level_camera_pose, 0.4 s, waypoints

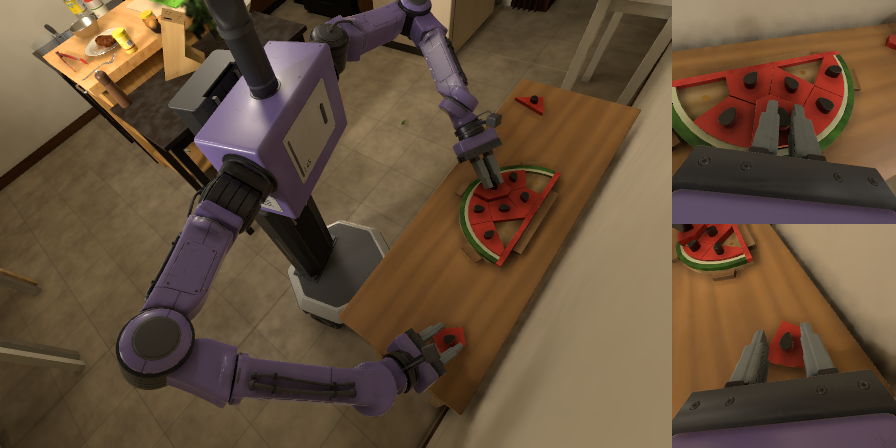R 72 724 135, 68 57 46, 56 0 -83, 40. L 244 718 506, 30 55 -78, -93 0 -36, 17. Base. Camera 773, -18 84 51, 98 21 0
R518681284568557546556500417040 L561680377530555422407500464017 B500500500

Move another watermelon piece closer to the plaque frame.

R520685285568557546556500417000 L561682376529556422407499464000
